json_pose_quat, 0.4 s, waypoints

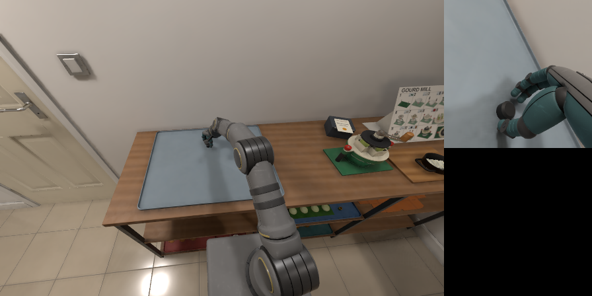R 651 162 26, 0 0 -100, 87 50 0, 37, tips 13 15 105, 20 64 105, 5 64 105. Base. Head -6 47. Camera 20 151 662, 68 -7 -73, -10 -99 0
{"arm": {"position": [0.651, 0.162, 0.026], "rotation": [0.001, 0.502, 0.865, -0.002], "gripper": 0.037, "thumb": [0.013, 0.015, 0.105], "index": [0.020, 0.064, 0.105], "middle": [0.005, 0.064, 0.105]}, "base": [0.000, 0.000, 0.000], "head": [-0.101, 0.820]}

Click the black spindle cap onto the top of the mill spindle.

{"arm": {"position": [0.652, 0.163, 0.017], "gripper": 0.023, "thumb": [0.013, 0.021, 0.105], "index": [0.020, 0.059, 0.105], "middle": [0.005, 0.056, 0.105]}, "head": [-0.103, 0.820]}
